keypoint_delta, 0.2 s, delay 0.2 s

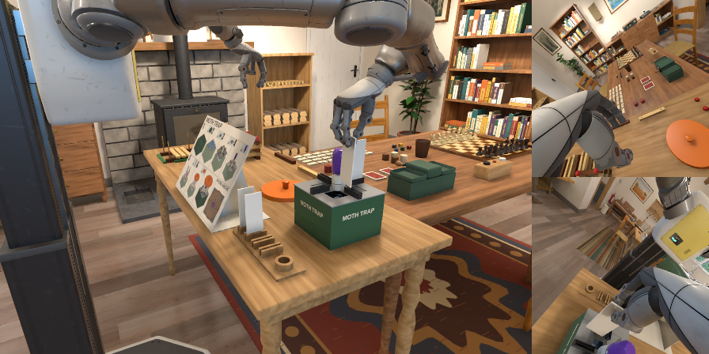R 197 202 805, -8 99 8, -94 -5 -34, 2, tips 17 41 134, 25 59 136, 7 60 135, -11 44 68. L -47 106 1258, 0 100 0, -76 0 -65, 47, tips 13 -19 134, 25 -82 135, 6 -82 135, -11 -44 71. Base. Camera 487, -1 34 94, 100 2 0

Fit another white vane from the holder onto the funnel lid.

R533507517489500501500500500t501503499i500498499m500499500r500500500 L499500500497500498504500504t500500500i500499500m500500500r500500500 B500500500
